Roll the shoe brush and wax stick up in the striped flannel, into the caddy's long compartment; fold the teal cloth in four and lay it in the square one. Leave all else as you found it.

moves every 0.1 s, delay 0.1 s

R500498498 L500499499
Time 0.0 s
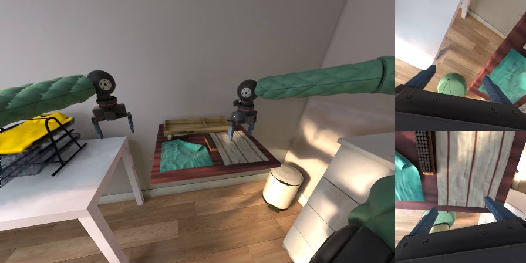C528 R551583394500600500590500544110e655503325 L411574383500600500590500545110e334537284

B501501495
B503505481
R500499499 B506510463
B508514449
L499498498 B510516442
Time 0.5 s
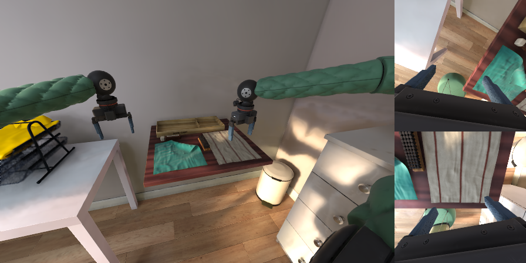C528 R551583394500600500590500544110e655503325 L411574383500600500590500544110e334537284

L499498498 B510516439
B509514445
B507512455
B504507473
hold
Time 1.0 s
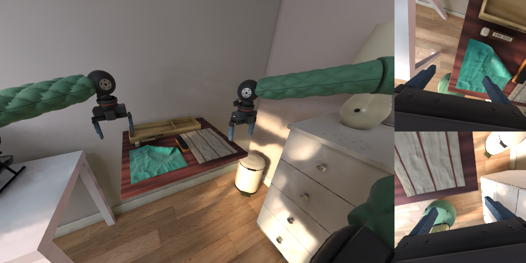C528 R551583394500600500590500544110e655503325 L411574383500600500590500544110e335537284

hold
hold
hold
hold
hold
R500496498 L499496498
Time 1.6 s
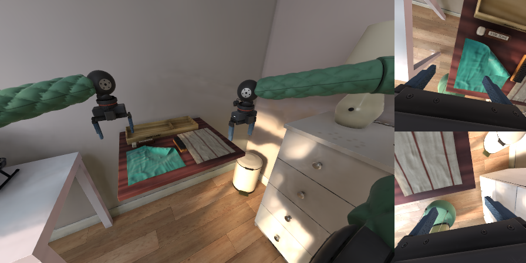C528 R551583394500600500590500544110e655503325 L411574383500600500590500544110e334537284

R500492498e496492505 L500492498e503496504
R500486499e495485506 L500486499e503490504
R500481499e495480506 L500481499e503485505
R500477498e495478505 L500478498e503483504
R500473498e495477504 L500474498e503481505
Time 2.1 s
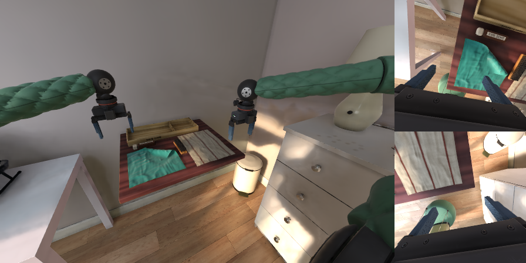C528 R551583394500600500590500544110e655502324 L411573383500600500590500544110e334536284

R500476498e495478505 L499476499e503482505
R500478499e495478506 L499478499e503483505
R500479499e495478506 L500480499e503483505
R500477499e495477505 L500478499e503482504
R500478498e495478505 L500479498e503483504
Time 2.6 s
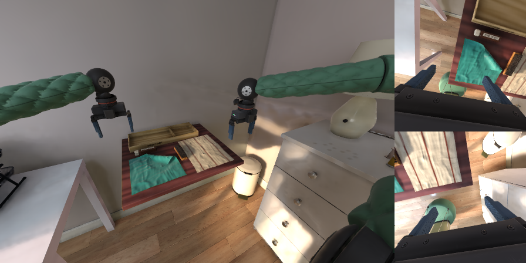C528 R551581394500600500590500544110e655501324 L411572383500600500590500544110e335535284

R500480498e495480506 L499480498e502484504
R500481498e495479506 L499481499e503484505
R500479498e495478506 L499479499e503484505
R500477499e495477506 L500478498e503483505
R500477499e495477506 L500477498e503481505
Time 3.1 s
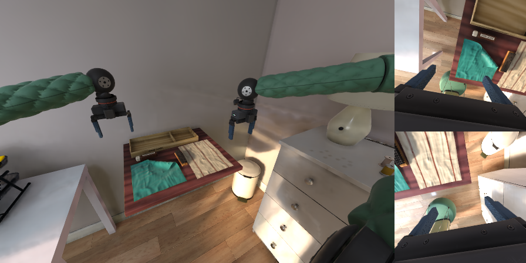C528 R551581394500600500590500544110e655501324 L411572383500600500590500544110e335535284

R500478498e495477506 L500478498e503482505
R500478498e495477506 L499478499e503482505
R500478498e495477506 L499479499e503482505
R500478498e495476506 L500479499e503481505
R500477498e495476506 L500478498e503481505
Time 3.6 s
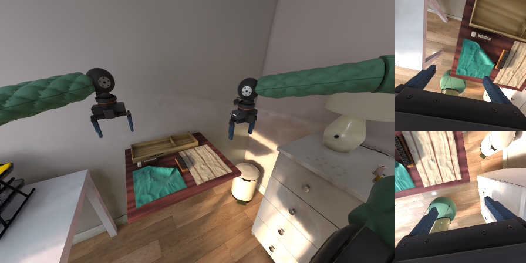C528 R551581394500600500590500544110e655502324 L411572383500600500590500544110e335535283

R500477498e494476506 L500477498e503481505
R500480498e494477507 L499480498e503483505
R500484498e494479508 L499485498e502486505
R500490499e494486507 L500491498e502492506
hold
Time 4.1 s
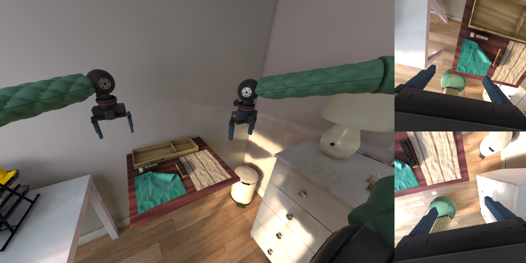C528 R551583394500600500590500544110e655503324 L411574382500600500590500544110e334537283

L499498499
L499497499
hold
hold
hold
hold
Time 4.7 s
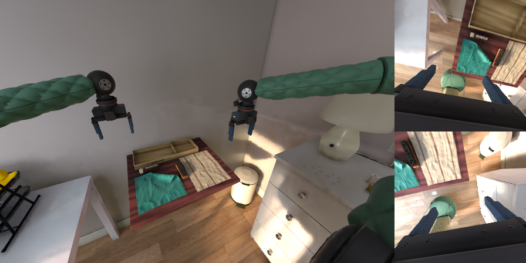C528 R551583394500600500590500544110e655503324 L411574382500600500590500544110e334537283

R502499499
R504500500500501501500
R507501501500502501500
R509501501500503501500
R510503501500503501500e504512503
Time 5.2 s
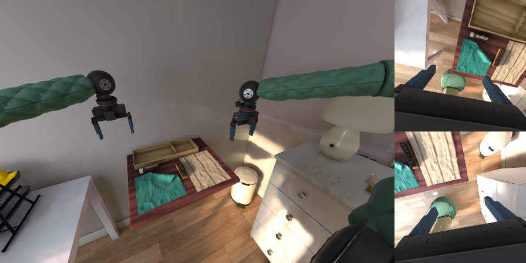C528 R554584395499600500591501542110e657506323 L411574382500600500590500544110e334537283

R511505502500503501500e505514503
R513506503500504501500e506516502
R514507503500504501500e507518501
R513509504500504502500e507521502
R513511504500505502500e507523502
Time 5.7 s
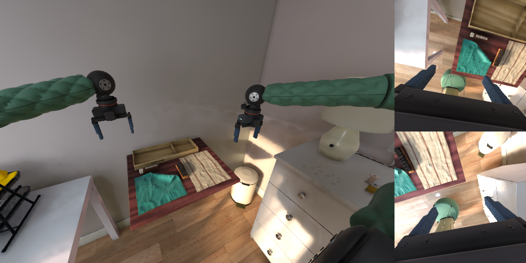C528 R561589397495600499593504536110e663518321 L411574382500600500590500544110e334537283

R513514503499505502500e507528503
R513517503499504502500e507530503
R511518503499504502500e506532504
R508519503499504502500e505537506
R505521503498504502500e504545509
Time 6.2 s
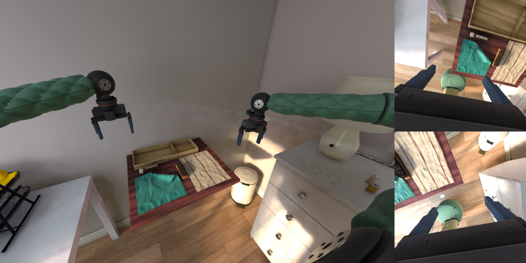C528 R566599400491600498596509527110e668532320 L411574382500600500590500544110e334537283

R502523503498504502500e502551511
R498525503498503502500e500557513
R493526503498502502500e497564516
R489526504498501502500e495566517
R485527503498501502500e490565519
